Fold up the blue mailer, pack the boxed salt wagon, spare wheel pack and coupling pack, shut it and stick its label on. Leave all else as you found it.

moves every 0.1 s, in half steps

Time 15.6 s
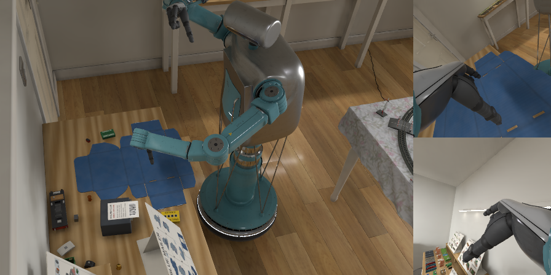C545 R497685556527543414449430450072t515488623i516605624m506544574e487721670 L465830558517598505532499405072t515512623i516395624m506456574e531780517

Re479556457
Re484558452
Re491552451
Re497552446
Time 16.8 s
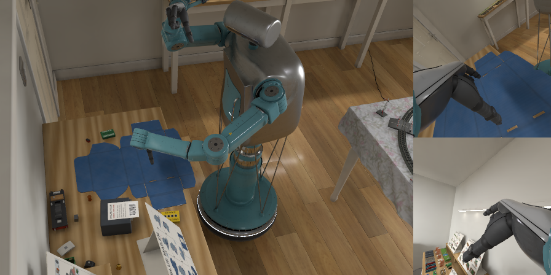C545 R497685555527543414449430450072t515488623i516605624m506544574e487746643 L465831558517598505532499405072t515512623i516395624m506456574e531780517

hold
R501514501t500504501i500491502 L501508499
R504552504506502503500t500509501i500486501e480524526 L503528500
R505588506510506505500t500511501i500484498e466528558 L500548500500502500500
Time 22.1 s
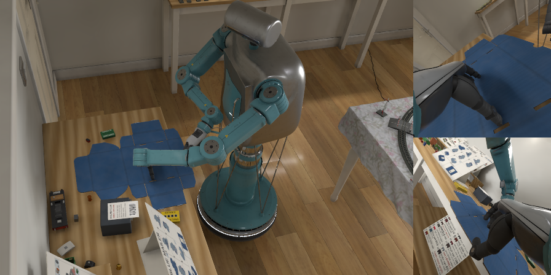C545 R508850568472591469440458432033t516513609i516580610m506543574e503815666 L465856558516599506531500405073t516514622i516395624m506456574e529791526

hold
Lt496494502
hold
hold
Li497499499
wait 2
Lt496493501
L501520499i497500499
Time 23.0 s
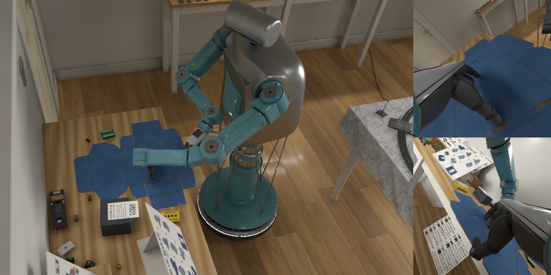C545 R508850568472591469440458432033t516513609i516580610m506543574e503815666 L466856558516599505531500405074t516513623i515393623m506456574e529791526

Li498501500
Lt496492502i498503500
Li498505501
Li498507502
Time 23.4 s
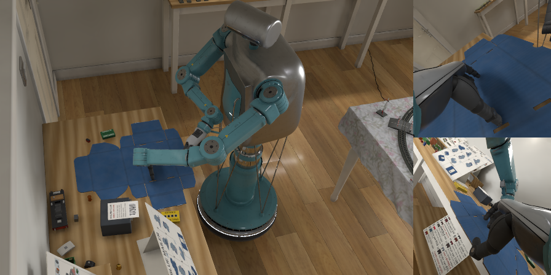C545 R508850568472591469440458432033t516513609i516580610m506543574e503815666 L466856558516599505531500405074t515514622i515393622m506456574e530791526

Lt496491502i498510503
Li499512504
Lt496490503i499513504
Li499514504
Lt496489503i499515503
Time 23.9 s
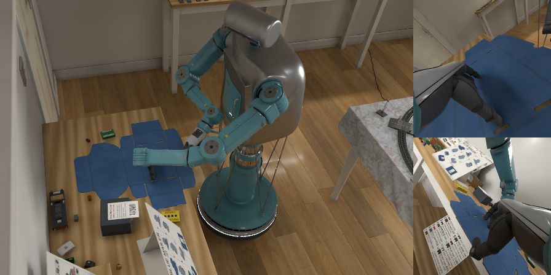C545 R508850568472591469440458432033t516513609i516580610m506543574e503815666 L465856558516599506531501405074t515514622i515395624m506456574e530791526

Li499515503
Lt496489503
hold
Lt496489503
hold
hold
Lt497489503
Lt497488503
hold
hold
Li500514503
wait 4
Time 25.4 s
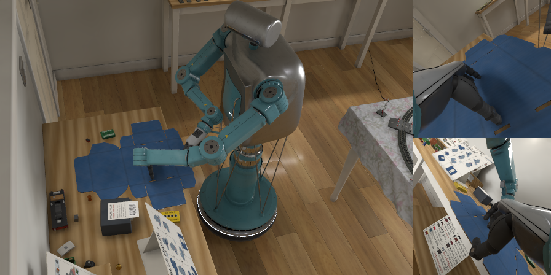C545 R508850568472591469440458432033t516513609i516580610m506543574e503815666 L465855559516599506531501405071t515512623i515397624m506456574e530791526

hold
hold
hold
hold
hold
hold
Lt498488503
hold
hold
hold
Li499514503
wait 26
Li498514503
hold
Lt499488503
hold
hold
hold
Li499514503
hold
hold
hold
hold
hold
hold
Lt499489502
hold
Li500513502
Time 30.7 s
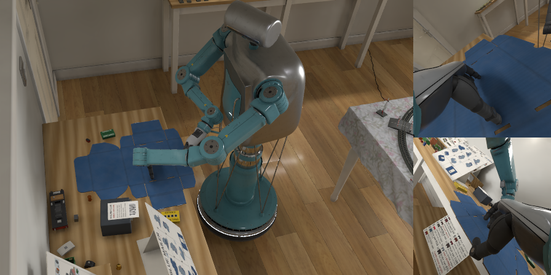C545 R508850568472591469440458432033t516513609i516580610m506543574e503815666 L465855558516599506531500405071t515513623i515397624m506456574e529791526

Li500513503
hold
Lt498488503
hold
R497506497
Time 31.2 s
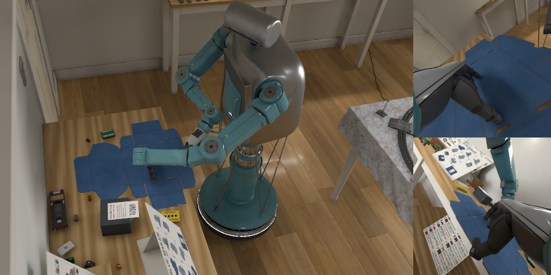C545 R508850568472591469440458432033t516513609i516580610m506543574e503815666 L465855558516599506531500405071t515512623i516397625m506456574e529791526

R497524497 L504526496
R497540497 L504528496
R494544497 L504532496
R490538498e504504499 L504536496
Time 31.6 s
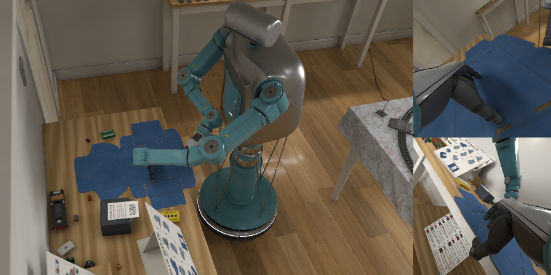C545 R507856567472591469440458432033t516513609i516580610m506543574e505817666 L465855559516599506531501405071t516513623i516398625m506456574e529791526

R485526495
R476512492 L506536495
R471504491 Lt497487503i498512502
R468498491500502500500
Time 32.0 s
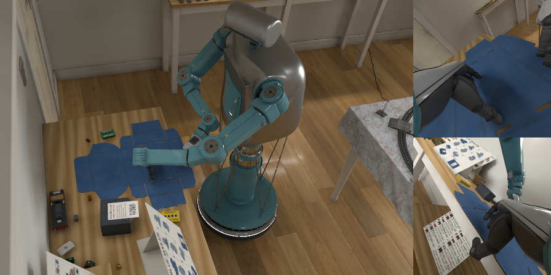C545 R503859566472591469440458432033t516513609i516580610m506543574e504816666 L465855559515599506531501405071t516513623i516398625m506456574e529791526

R475492493500504500500 Lt497488503
R482482495500506500500
R487472498500510500500 Lt496488502
R489466499500512500500e496492487 Li498512502
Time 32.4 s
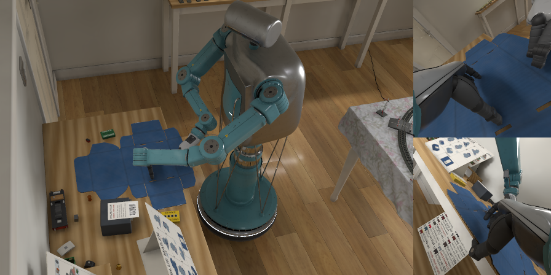C545 R500856566470591470437458435034t516512610i516580610m506543574e504816665 L465855559515599506531501405071t516513623i516398625m506456574e529791526

R485464498501516499500e495490483
R479460495500516500500t499502499
R473460494497516503500 Lt496489502
R469464496493518507500t498503499 Li497513502
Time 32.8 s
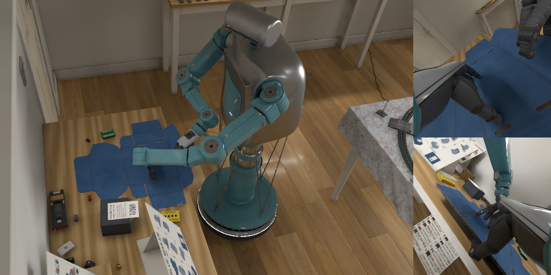C545 R496848566466590472430456443035t517511610i516580610m506543574e503814662 L465855559515599506531501405071t516513622i516397624m506456574e529791526

R465468494492518510500t498504498 Lt495489502
R462474491494516511500 Lt495490502
R459480491495516510500t498504498
R455486492495518510500e498492480
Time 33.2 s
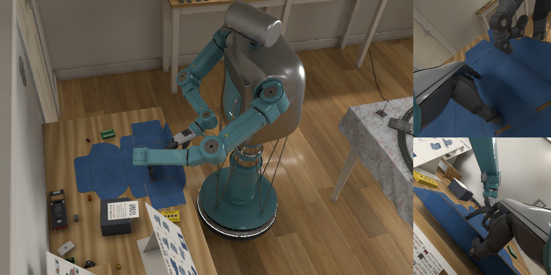C545 R489842564456586473427448455034t516513610i516580610m506543574e504814659 L465855559515599506531501405071t515513622i515397624m506456574e529791526

R454496491495516507500e498492480
R452504489497514506500e501492483
R455512489498508504500
R458518489498502504500 Lt495490502
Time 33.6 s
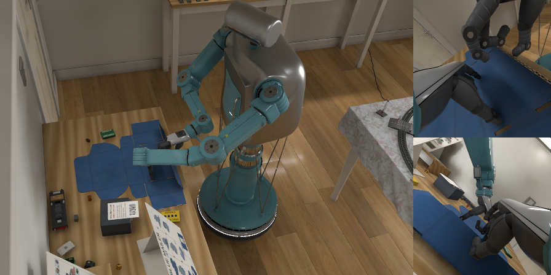C545 R481841563450583475426444464032t516514609i516580610m506543574e504812655 L465855559515599506531501405072t515514622i515398624m506456574e529791526

R464520493497500508500
R469522493495500510500
R478524493497500511500 Lt496491502
R482524495497500511500t499500501 Li499512503
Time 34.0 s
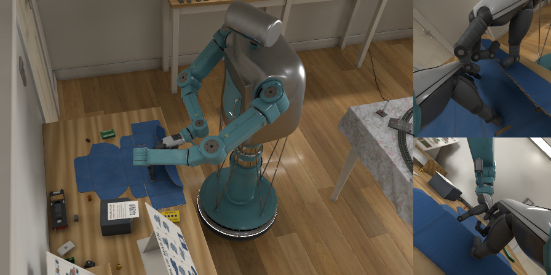C545 R476844561444578472430437466031t515515607i516580610m506543574e505813655 L465855559515599506531501405072t515514622i515398624m506456574e529791526

R480526496497500508500
R479526498497500506500t500499502
Rt501498503 Lt497492501
Rt501497503e506508503 Li500512502
